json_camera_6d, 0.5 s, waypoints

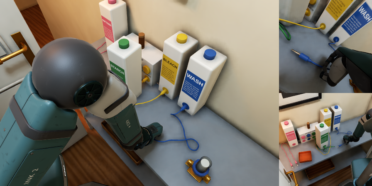R 53 193 785, 1 60 80, 77 -52 38, 0, tips 18 37 107, 19 51 109, 7 45 63. Base. Camera 760, -1 -60 -80
{"arm": {"position": [0.053, 0.193, 0.785], "rotation": [-0.642, -0.610, 0.464, 0.766, -0.521, 0.377], "gripper": 0.000, "thumb": [0.018, 0.037, 0.107], "index": [0.019, 0.051, 0.109], "middle": [0.007, 0.045, 0.063]}, "base": [0.000, 0.000, 0.000]}

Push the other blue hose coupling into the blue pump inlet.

{"arm": {"position": [0.058, 0.209, 0.796], "rotation": [-0.632, -0.618, 0.468, 0.775, -0.510, 0.373], "gripper": 0.000, "thumb": [0.018, 0.034, 0.106], "index": [0.018, 0.056, 0.107], "middle": [0.007, 0.044, 0.068]}, "base": [0.000, 0.000, 0.000]}
